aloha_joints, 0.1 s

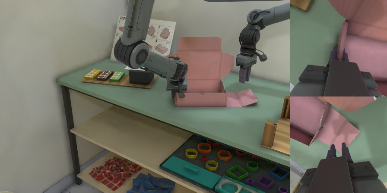R joints 44 37 -81 91 -66 -35 92, 376 -187 112, 0 0 -100, 65 -76 0, 22. L joints -5 17 -44 82 17 -42 31, 404 131 26, 53 -3 -85, -4 -100 0, 13. Torso joints 656. Base. Camera -955 296 686, 90 -1 -44, -2 -100 -2
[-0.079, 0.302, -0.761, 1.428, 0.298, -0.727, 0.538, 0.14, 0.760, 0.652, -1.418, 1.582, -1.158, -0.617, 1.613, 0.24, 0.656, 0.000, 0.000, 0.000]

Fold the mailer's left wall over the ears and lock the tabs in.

[-0.081, 0.301, -0.773, 1.413, 0.320, -0.701, 0.535, 0.04, 0.729, 0.701, -1.378, 1.595, -1.148, -0.616, 1.727, 0.24, 0.656, 0.000, 0.000, 0.000]
